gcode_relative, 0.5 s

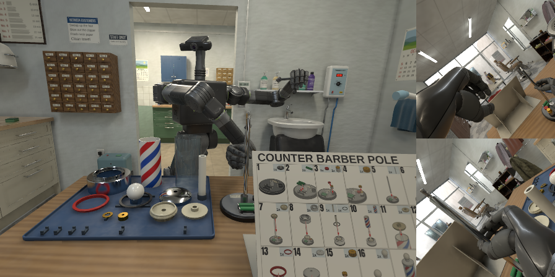R 578 -88 192, 99 -17 2, -17 -98 10, 8, tips 16 36 124, 21 59 126, 4 58 125, -12 56 122, -28 55 109. L 442 269 426, 48 -51 -71, -39 60 -69, 16, tips 15 -31 124, 21 -62 125, 4 -62 126, -12 -62 122, -28 -65 109. Base. Camera 1103 -506 397, -87 45 -22, 46 89 2

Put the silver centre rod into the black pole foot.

T1 G91 G1 X-1.4 Y1.3 Z-0.6 A0.0 B0.0 C0.0 S0.0
T2 G91 G1 X0.0 Y0.0 Z0.0 A0.0 B0.0 C0.0 S15.8
